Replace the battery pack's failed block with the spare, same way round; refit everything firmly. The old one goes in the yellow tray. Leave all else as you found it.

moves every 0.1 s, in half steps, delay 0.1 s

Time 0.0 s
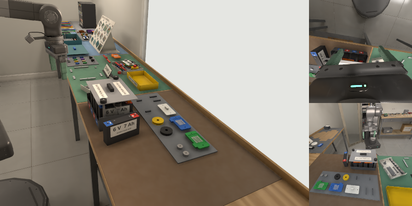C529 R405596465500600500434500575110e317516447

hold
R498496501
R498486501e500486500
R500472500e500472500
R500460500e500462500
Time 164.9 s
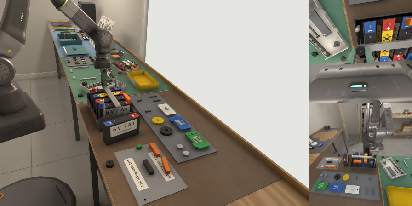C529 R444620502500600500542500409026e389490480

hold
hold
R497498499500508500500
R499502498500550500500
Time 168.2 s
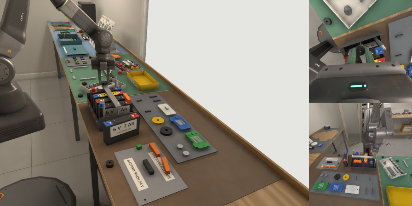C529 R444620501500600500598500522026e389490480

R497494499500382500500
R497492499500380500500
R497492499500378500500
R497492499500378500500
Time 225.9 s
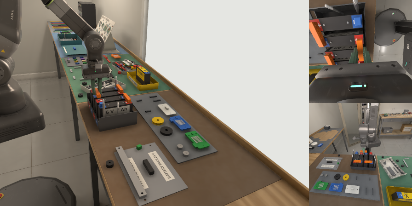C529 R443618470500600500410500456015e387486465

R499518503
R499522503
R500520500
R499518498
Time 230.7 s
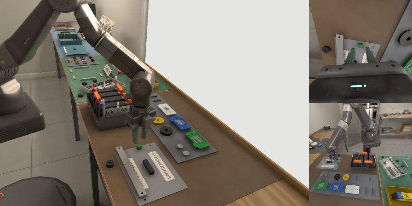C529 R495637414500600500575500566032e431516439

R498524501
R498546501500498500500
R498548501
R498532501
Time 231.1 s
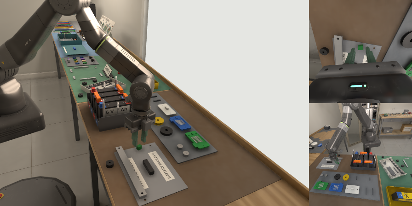C529 R495643414500600500575500567032e434519439

R496514501
hold
R498498501
R498498501499500498468
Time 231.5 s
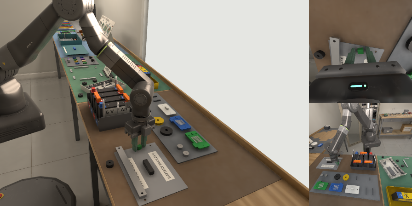C529 R495647414500600500574500567032e436521439

hold
R497498499500500500500
hold
hold
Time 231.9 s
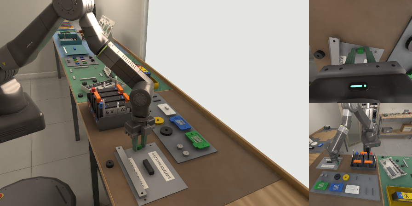C529 R495647414500600500574500567020e436521439

hold
hold
R498490501
R498480501
R496466501
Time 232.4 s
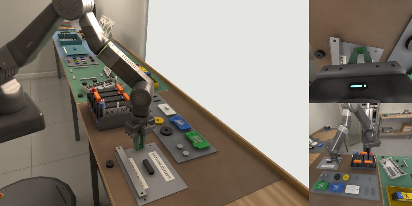C529 R495646414500600500574500567017e435521439

R496458501
R498468501
hold
hold
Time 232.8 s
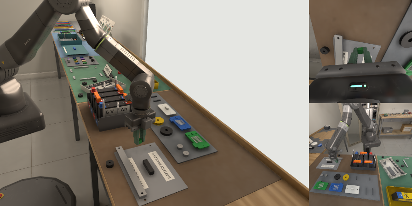C529 R495640414500600500574500567017e432517439

hold
R494464502500492500500
R490428508500484500500
R479402524500472500500
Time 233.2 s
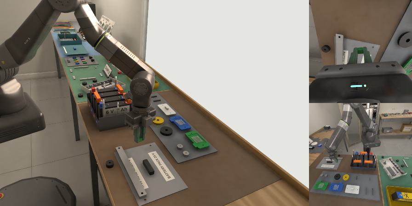C529 R495635415500600500572500570017e431516440

R464398544500460500500
R447412567500452500500
R434434584500448500500
R425460596501446502500
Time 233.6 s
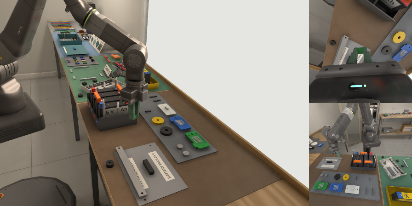C529 R486616426501600500548500588017e418502445

R423480601501442502500
R421492603500442500500
R421498603500442500500
R421500603501444502500
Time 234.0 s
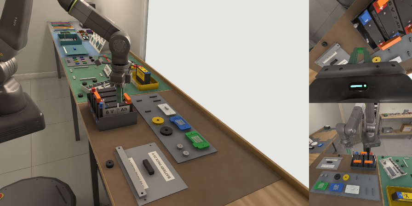C529 R470612447501600499507501600017e403492455

R421502601501446502500
R421504601502450499500
R424510598502456499500
R438524578501468502500
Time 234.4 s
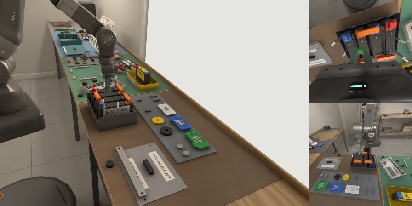C529 R454613469501600500468501595017e391487463

R458536555501480502500
R480526528503490501500
R492510509502496499500
hold
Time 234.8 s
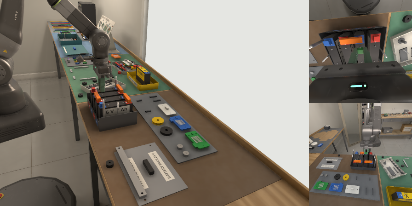C529 R446618479500600500456500590017e389487469

hold
R499508498
R501518497
R499520498
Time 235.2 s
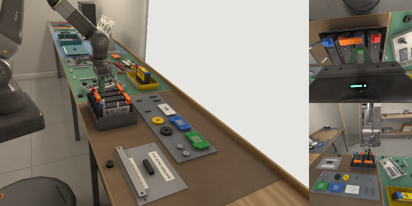C529 R446620479500600500456500590017e390488469

R497518499
R497518499
R500518500
R500520500
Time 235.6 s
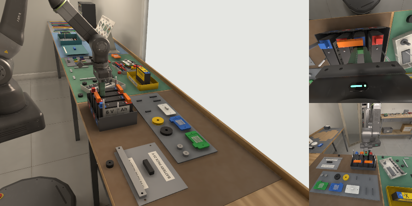C529 R446623479500600500456500590017e393489471

R499524498
R499526498
hold
hold
R497512499
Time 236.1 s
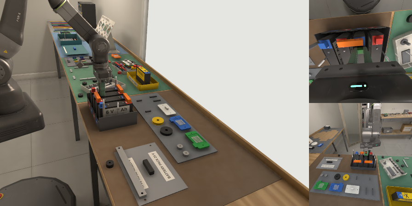C529 R446623479501600500455500590017e393489471

R497498499
R497496499
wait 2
R499496498500500500515
hold
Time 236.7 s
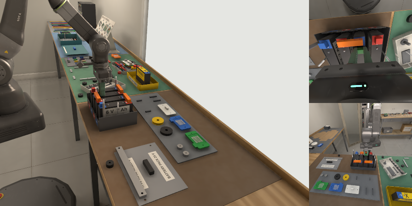C529 R446623479500600500455500590017e393489471

hold
hold
hold
hold
R497482499500498500510
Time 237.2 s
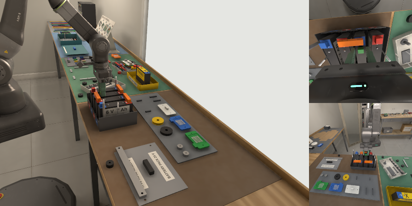C529 R446623478500600500456500590032e393489471

R501452496500494500500
R510434473500486500500
R523434439500474500500
R537448411500464500500
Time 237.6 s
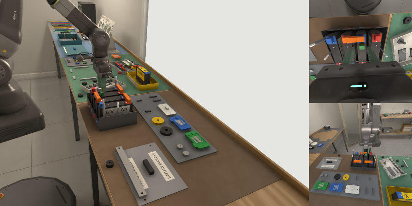C529 R447615476500600500451500587042e387486467

R545466396498458501500
R549482390498454501500
R548494388498450501500
R548498388499446498500
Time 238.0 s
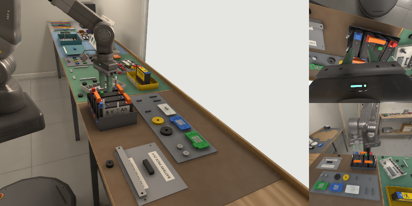C529 R457606455500600500427499569042e388486458

R548500388499444498500
R548500388497444499500
R548502388497444499500
R548502388498444501500
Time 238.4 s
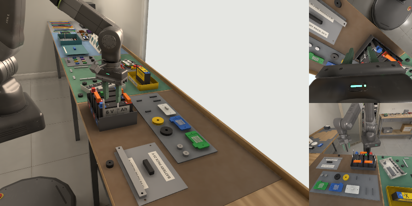C529 R467606431500600501406500535042e398489449

R548502388498444501500
R547504391499446498500
R547512391499448498500
R545528396497452499500
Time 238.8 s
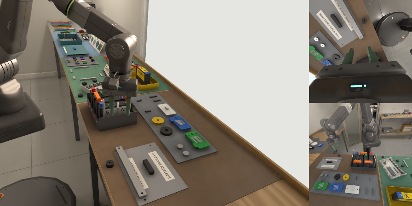C529 R478607407500600501400500495042e408496438

R541548403497456499500
R532562426499464498500
R519568456500472500500
R507554483500482500500
